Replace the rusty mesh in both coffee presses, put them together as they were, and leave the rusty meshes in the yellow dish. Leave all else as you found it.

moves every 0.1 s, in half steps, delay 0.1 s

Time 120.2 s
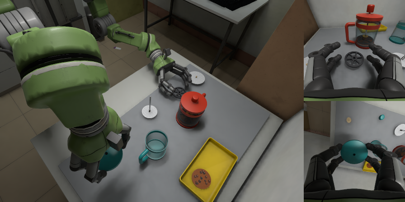C553 R474593283500600500549500587055t519465646i518535647m482535646r482464646e425556337 L529631365556524421418500443069t518543647i518458646m482457647r482543646e438628468

Ri498488498m498489498r498513498 L500506500
Ri498488498m498489498r498513498
Ri498488498m498489498r498513498 L499500501
Ri498488498m498489498r498513498
Ri498488498m498489498r498513498 Lt500497500i500503500m500503500r500497500
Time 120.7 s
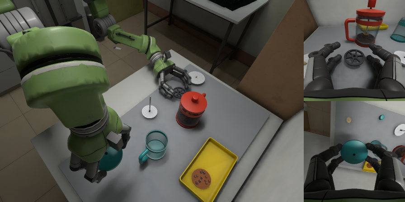C553 R474593283500600500549500587055t519465646i518535647m482535646r482464646e425556337 L529634365556524421418500443069t518543647i518458646m482457647r482543646e439628468

Ri498488498m498489498r498513498 L500498497t500495500i500505500m500505500r500495500
Ri498488498m498489498r498513498 Lt500495500i500505500m500505500r500495500
Ri498488498m498489498r498513498 Lt500495500i500505500m500505500r500495500
Ri498488498m498489498r498513498 Lt500499500i500501500m500501500r500499500
Ri498488498m498489498r498513498 L499498501t500496500i500506500m500506500r500494500
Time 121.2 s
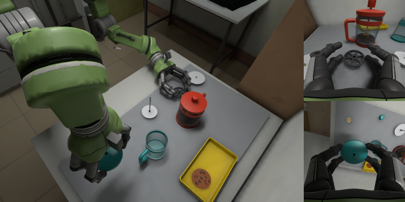C553 R474593283500600500549500587055t519465646i518535647m482535646r482464646e425556337 L529634364556525421418500443057t518536647i518463646m482463647r482537646e439628467

Ri498488498m498489498r498513498 Lt500498500i500502500m500502500r500498500
Ri498488498m498489498r498513498 Lt500497500i500504500m500504500r500496500
Ri498488498m498489498r498513498 Lt500499500i500499500m500501500r500499500
Ri498488498m498489498r498513498 Lt500501500i500499500m500502500
Ri498488498m498489498r498513498 Lt500501500i500499500r500498500
Ri498488498m498489498r498513498
Ri498488498m498489498r498513498
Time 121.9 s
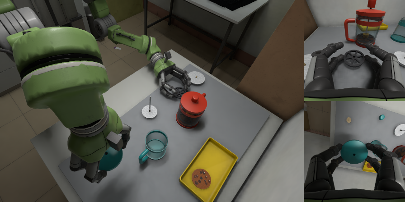C553 R474593283500600500549500587055t519465646i518535647m482535646r482464646e425556337 L529634364556525421418500443053t518534647i518466647m482465647r482535647e439628467

Ri498488498m498489498r498513498
Ri498488498m498489498r498513498 Lm500503500r500497500
Ri498488498m498489498r498513498 L499498501
Ri498488498m498489498r498513498 L499488501
Ri498488498m498489498r498513498 L499478501r500497500
Ri498488498m498489498r498513498 L499470501m500503499
Ri498488498m498489498r498513498 L494464500m500504499
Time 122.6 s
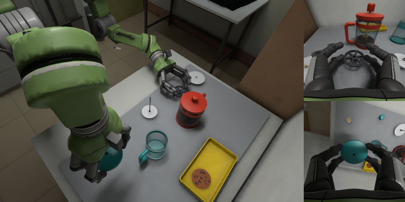C553 R474593283500600500549500587055t519465646i518535647m482535646r482464646e425556337 L529630364556525421418500443053t518534647i518466647m482465647r482535647e439627467

Ri498488498m498489498r498513498 L487454496497504500500r500496500
Ri498488498m498489498r498513498 L479450490499508501500
Ri498488498m498489498r498513498 L472440485500512500500
Ri498488498m498489498r498513498 L462432481500514500500
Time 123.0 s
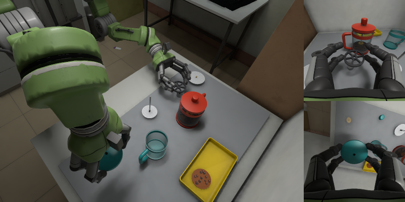C553 R474593283500600500549500587055t519465646i518535647m482535646r482464646e425556337 L526621362552524418416499446053t518534647i518466647m482465646r482535647e440626466

Ri498488498m498489498r498513498 L457436475500518500500
Ri498488498m498489498r498513498 L450444468500522500500r500495499
Ri498488498m498489498r498513498 L444462459500526500500
Ri498488498m498489498r498513498 L441478454499528499500m500504500
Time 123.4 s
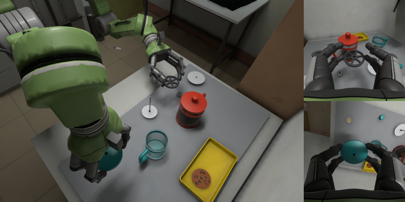C553 R474593283500600500549500587055t519465646i518535647m482535646r482464646e425556337 L516608356540524412409500459053t518534647i518466647m482465646r482535647e443624464

Ri498488498m498489498r498513498 L444490454499528499500
Ri498488498m498489498r498513498 L448498455500526500500
Ri498488498m498489498r498513498 L454498461500524500500
Ri498488498m498489498r498513498 L460502467500522500500m500505499
